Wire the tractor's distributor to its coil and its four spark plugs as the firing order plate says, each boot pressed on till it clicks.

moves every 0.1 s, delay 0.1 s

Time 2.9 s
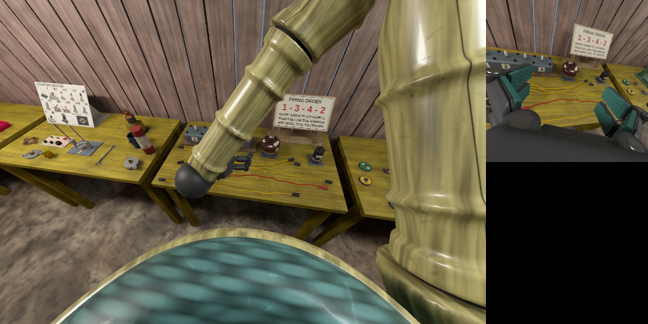C550 R492608350538545581590501457112e547492328

hold
B500500498
B500500492
B500500483
B500500474
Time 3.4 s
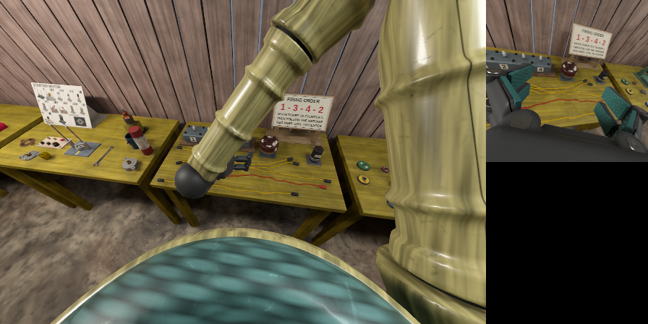C550 R492608350539545581590501457112e546492328

B500500466
R501500500 B500500459
R501500500 B500500452
B500500445
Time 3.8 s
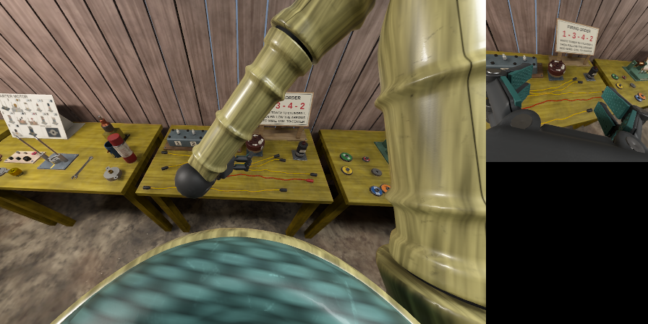C550 R493608350539545581590501457112e545492328

B500500439
B500500434
B500500429
R501500499 B500500425
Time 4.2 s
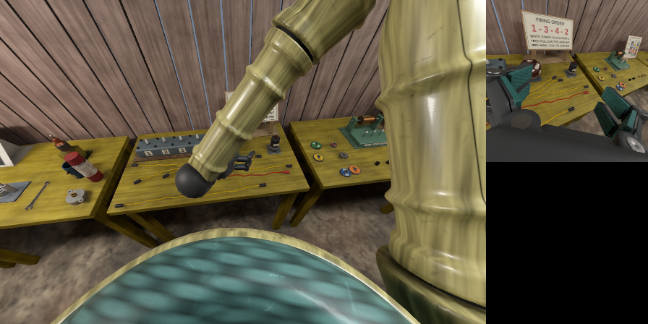C550 R493608350539545581590501457112e544492329

B500500422
B500500420
R500499500 B500500419
B501500419
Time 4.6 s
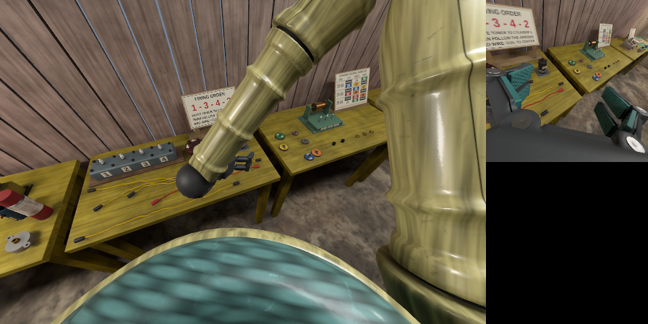C550 R493608350538545581590501457112e544492329

B501500419
B500500420
B500500422
B500500426
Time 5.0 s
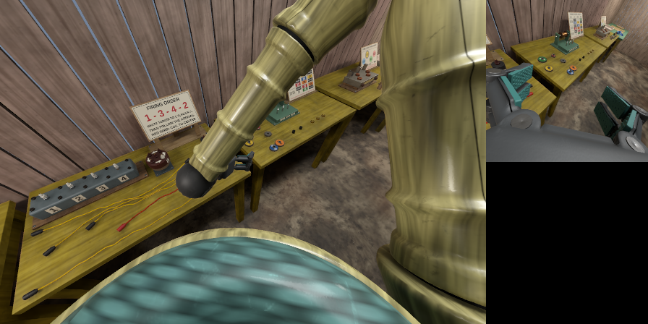C550 R493608350538545581590501457112e544492329

R499500500 B500500430
B500500434
B500500440
B500500446
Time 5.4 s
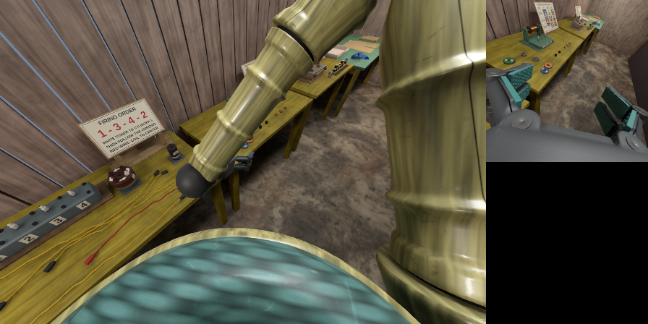C550 R493608350538545581590501457112e545492329

B500500453
R499500500 B500500460
B500500467
B500500475
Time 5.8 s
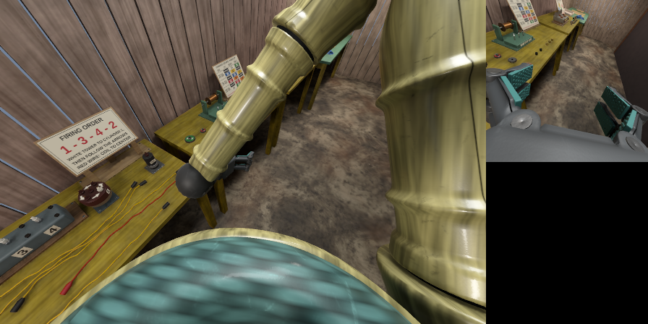C550 R493608350538545581590501457112e546492328

R499500499 B500500484
R498500500 B500500493
R498500500 B497500496
B490500492
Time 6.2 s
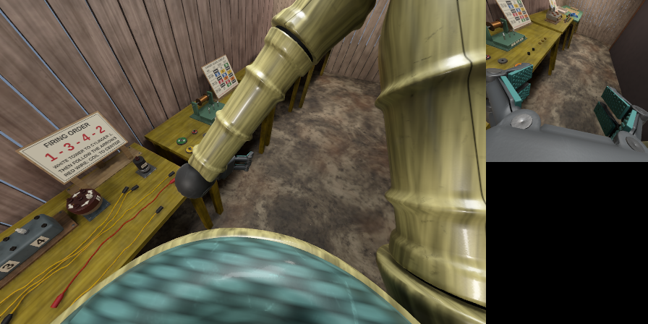C550 R492608350538545581590501457112e547492328

B482500484
B473501475
B465501467
R501499499 B458501462
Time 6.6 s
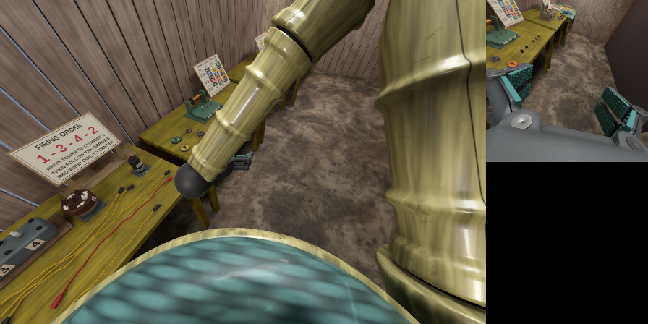C550 R492608350539545581590501457112e545492330

B451502456
B445503449
B440503446
R500499498 B436503443
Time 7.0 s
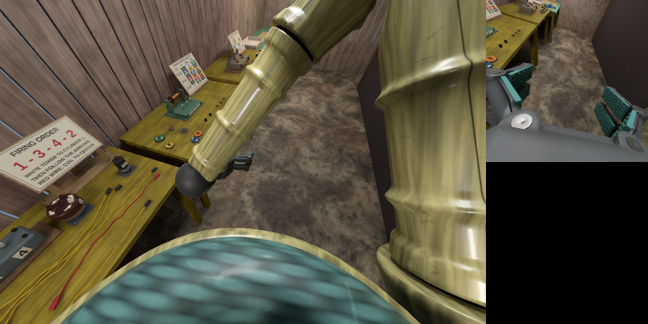C550 R493608350539545581590501457112e545492332

B433504440
B431504438
B430504438
B431504438
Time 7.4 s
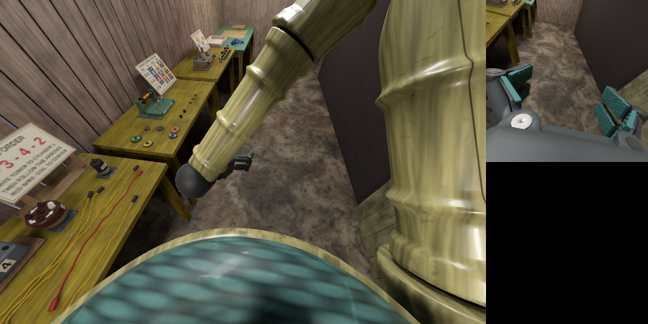C550 R493608350538545581590501457112e545492333

B433504440
B436504443
B440503447
B446503453
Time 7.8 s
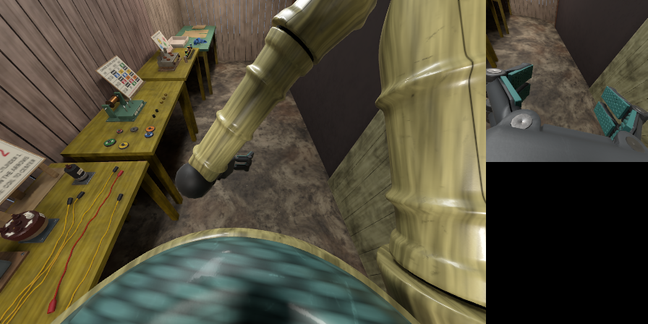C550 R493608350538545581590501457112e545492332

B452502456
B458502463
B465502469
B473501477
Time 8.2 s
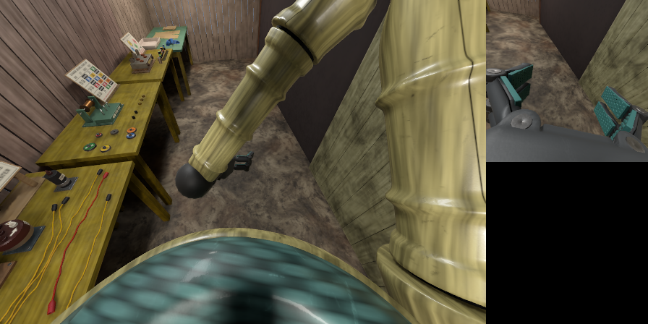C550 R493608350538545581590501457112e546492330

R499501501 B482501486
R498501502 B491501492
B498501499
B500501505
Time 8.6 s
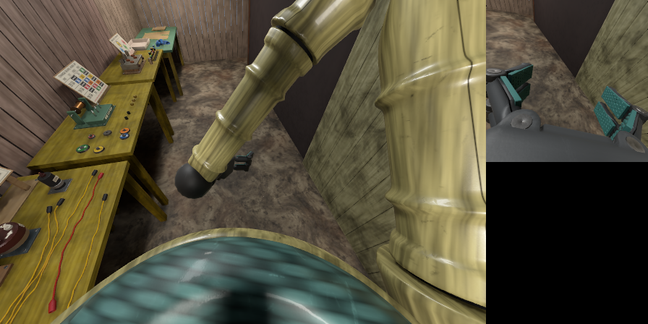C550 R492608350538545581590501457112e547492328

B500501511
B500501518
B499501525
R498501501 B499501532
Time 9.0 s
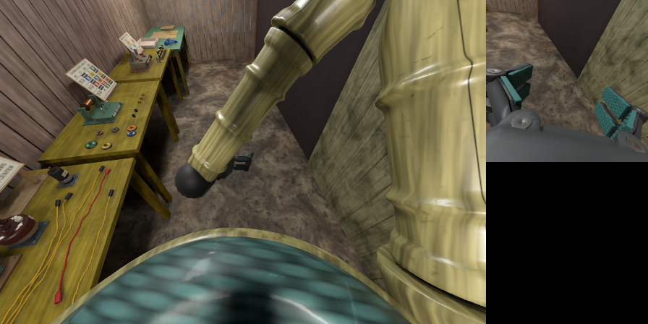C550 R492608350538545581590501457112e548492327

B499501539
B498501545
B497501551
B497501556
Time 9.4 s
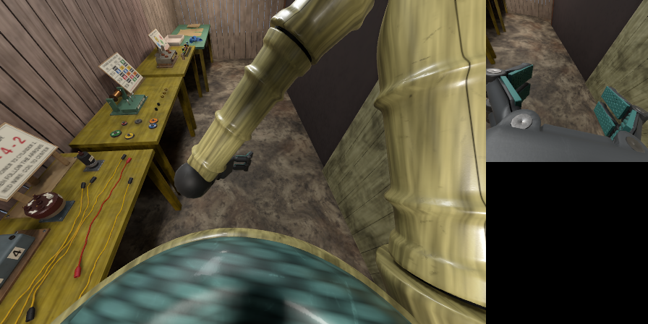C550 R492608350539545581590501457112e549492327

B497501561
R499500500 B497501565
B496501569
B496501573
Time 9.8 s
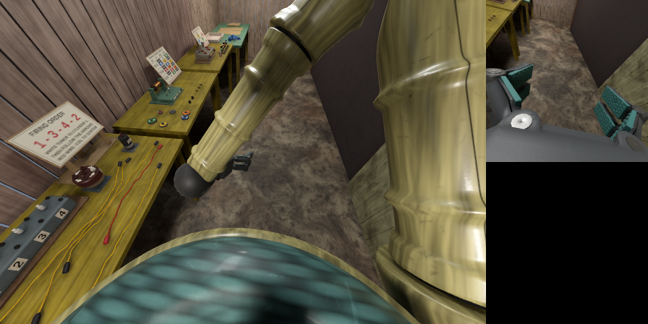C550 R492608350539545581590501457112e549492326

B496501577
B496501579
B495501582
B495501583
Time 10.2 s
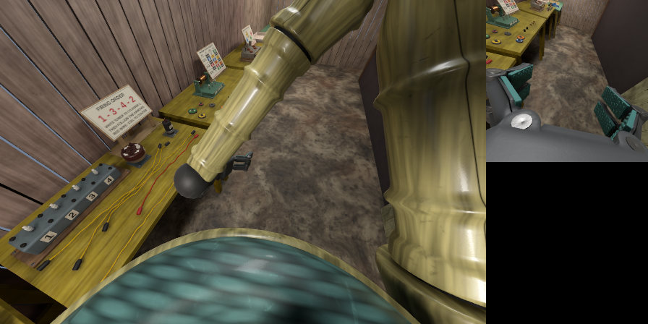C550 R492608350539545581590501457112e550492326

R499499499 B495501585
B495501586
B495501586
B495501586
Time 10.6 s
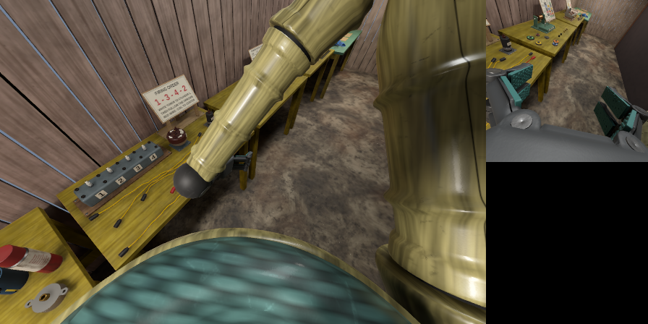C550 R492608350539545581590501457112e550492326

B495501585
B495501583
B495501580
B495501577
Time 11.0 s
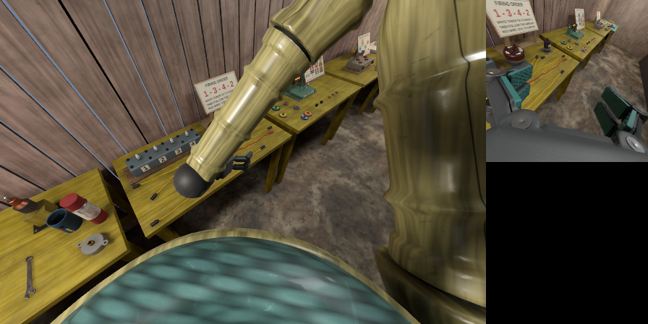C550 R492608350539545581590501457112e550492326

B496501575
B496501572
B496501566
R501500499 B496501562
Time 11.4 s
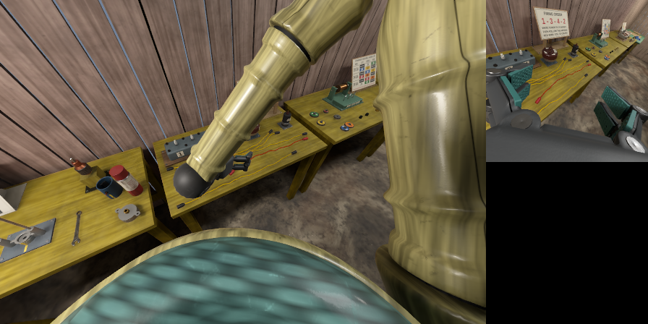C550 R492608350539545581590500457112e549492326

B496501557
B496502551
B496502545
B497502540
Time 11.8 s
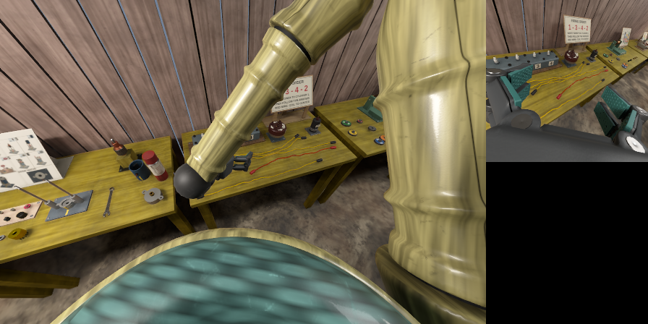C550 R492608350539545581590501457112e548492327

R501500500 B497502534
B497502526
B498502520
B498502513
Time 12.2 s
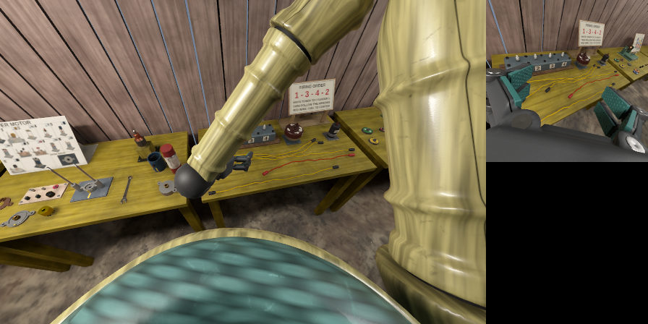C550 R492608350539545581590501457112e547492327

R501500500 B498502505
hold
hold
hold
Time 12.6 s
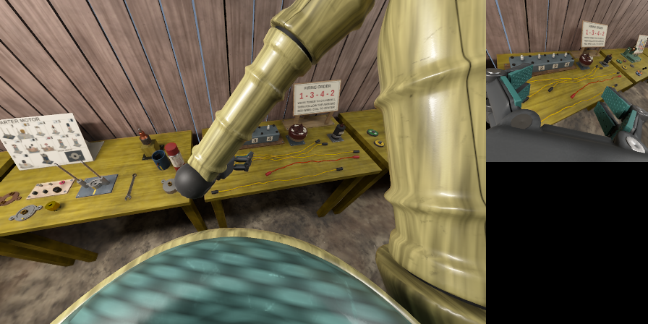C550 R492608350539545581590501457112e547492328

hold
R504504505499500501500 B500500500
R510508512499499502500
R519515522498499503500
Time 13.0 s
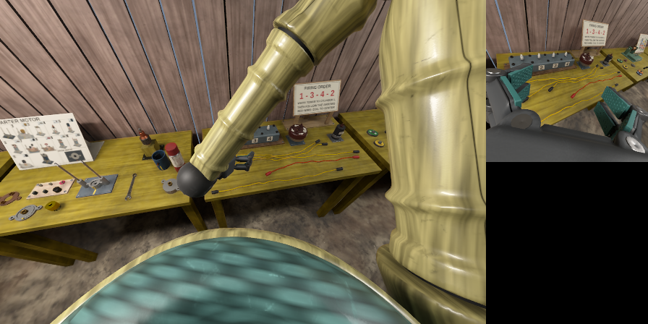C550 R494609352538546580590501457112e548493328

R525520528497499504500
R529523533496498505500
R531525535495497506500
R531526536496498506500
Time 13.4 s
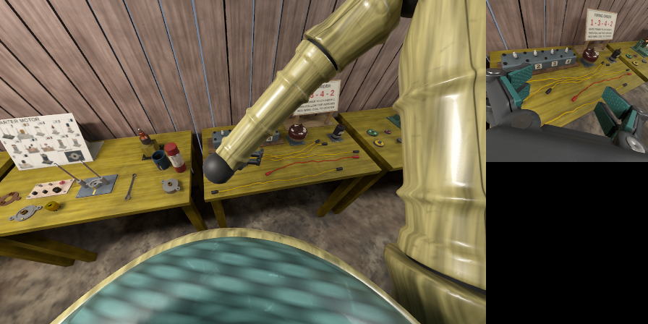C550 R505618364533552579591505459112e562498332

R531526536496498506500
R531526536496498506500e545517501
R531525535496497506500e543517499
R529524533496498505500
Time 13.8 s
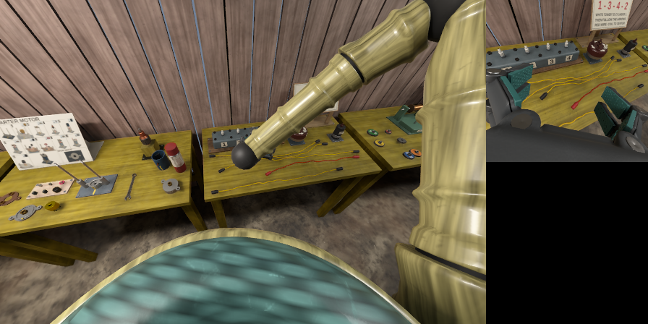C550 R518630380526560576591511461112e582506334

R527522531496498505500
R520516523497498504500
R513510515498499503500
R506504507
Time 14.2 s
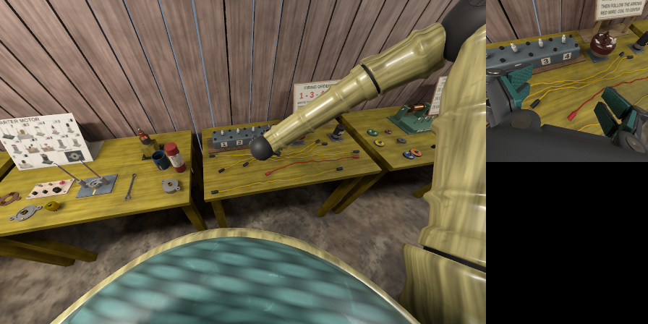C550 R528639391520565573591514462112e597513333

hold
hold
hold
hold
R496501502498501501460
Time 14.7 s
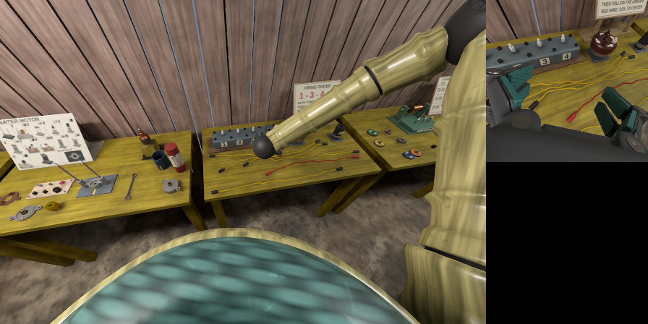C550 R529639393519566573591515462112e600514333

R492503504495502503460
R488508506491504504460
R484512508487506506467
R481515509485507508500
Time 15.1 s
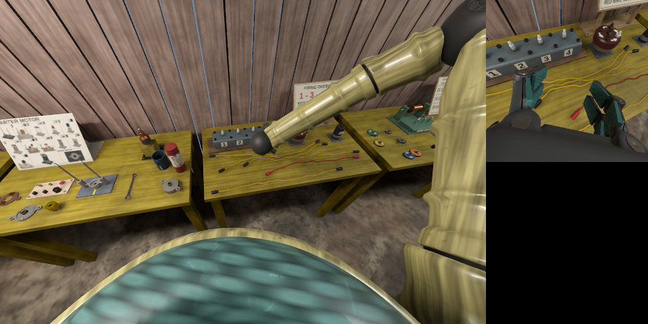C550 R526641394519572567589515458068e599515334

R481517509485507508500
R483519509485507508500
R485521508485508508500
R485522507484508508500
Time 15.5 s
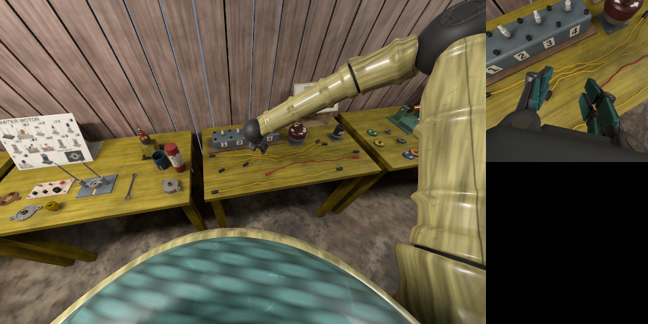C550 R518649398517587547582514445059e596522339

R486523507484507508500
R486523507485507508500
R488523506485507508500
R489523505485507508500
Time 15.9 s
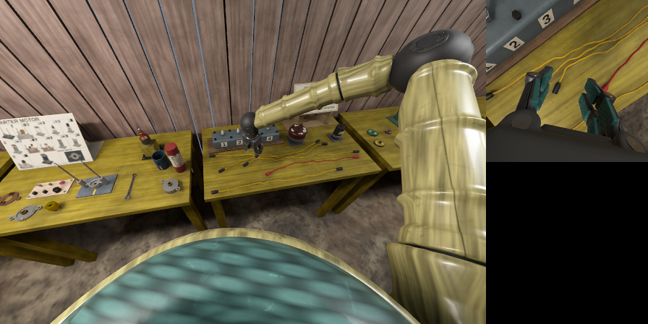C550 R512659401510597523573508433059e595534344

R491522504487507507500
R494517502490505505500
R496510501494503504500
R498504500
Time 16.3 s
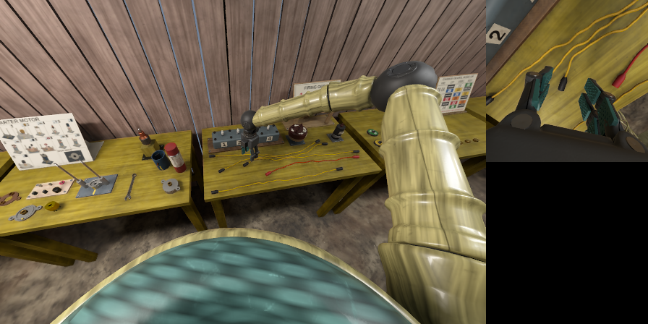C550 R508668403502600502566501425059e595548347

hold
R500500499500500500500
hold
R500501500500500500468
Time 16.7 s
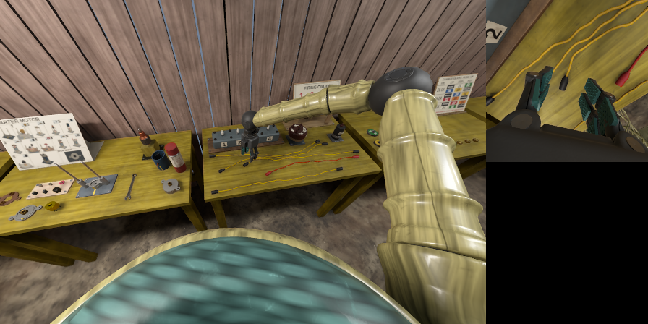C550 R508669403500600500565500424059e596550348

R499506499500502500500
R498512498500505500500
R497520498500507500500
R497526497500508500500
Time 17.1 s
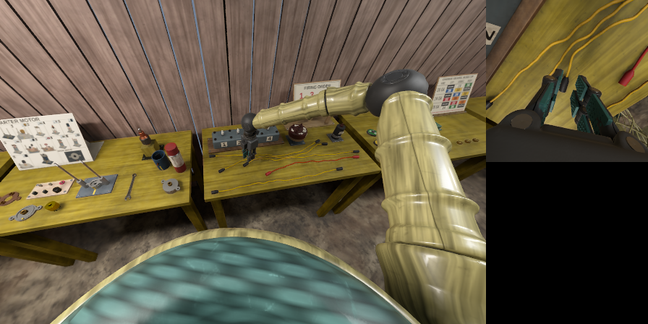C550 R507673403500600500561500421027e595552348

R497525498500507500500
R499520499
R500513500500501500500
R500507500
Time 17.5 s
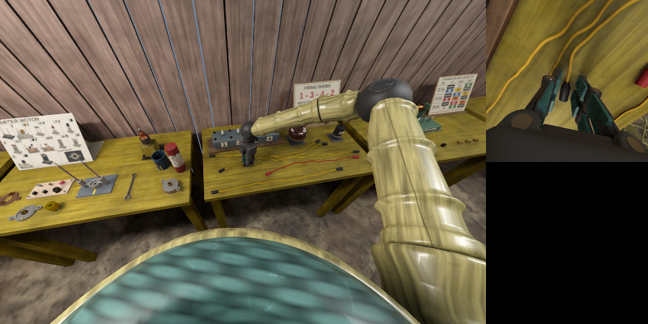C550 R506683402500600500555500416027e592558350

hold
R499501499
hold
hold
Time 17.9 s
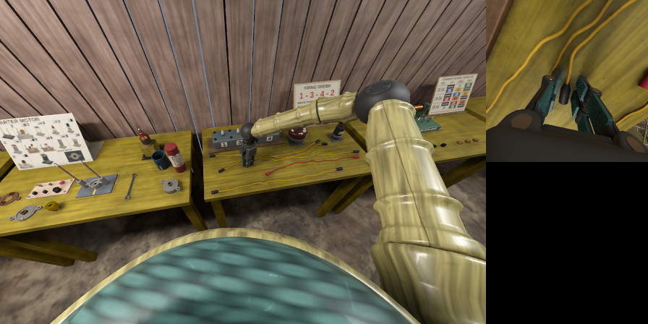C550 R506684402500600500554500416027e592559351

R499500499500500500473
R498500498
R499500498
hold
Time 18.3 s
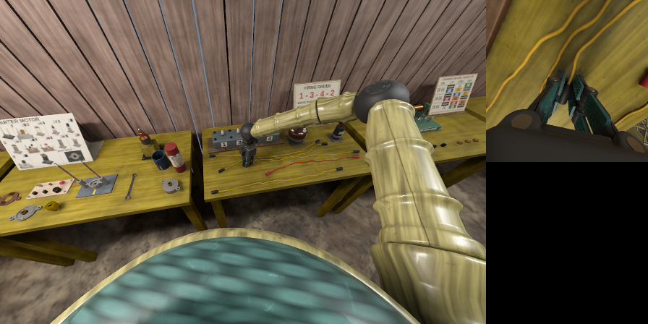C550 R506685401500600500554500416017e592559351

hold
hold
R499496500501500500500
R500490500502499499500
R501483501506497497500
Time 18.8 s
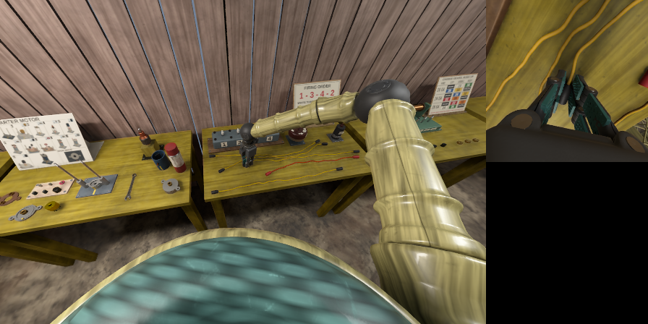C550 R506684401500600500554500416016e592558350

R502477502509496494500
R503473503512494492500
R505472505514493491500
R507472507515492491500
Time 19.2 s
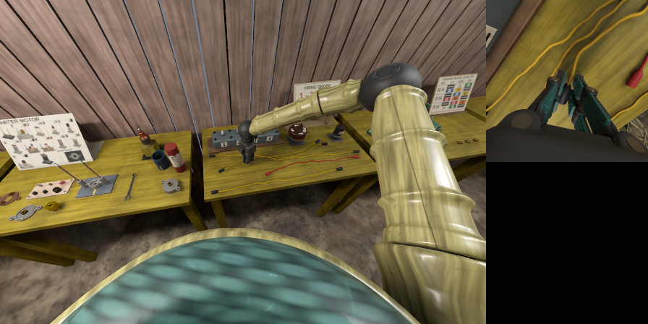C550 R507675402507599513560507420016e589546349

R509474509515492491500
R511475511515493491500
R512476512515493490500
R513478514515493490500
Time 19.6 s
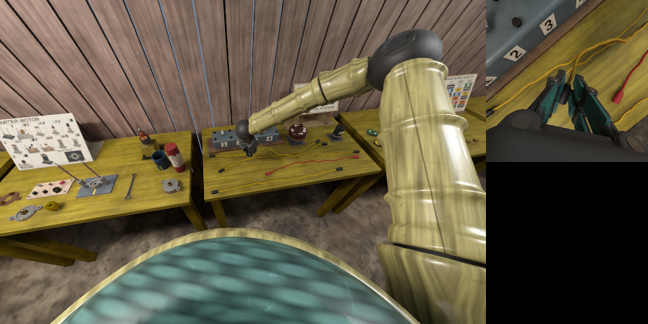C550 R511663406516592537570515430016e584531346

R514480515515492491500
R516482517515492491500
R516483517516493490500
R516484518516493490500
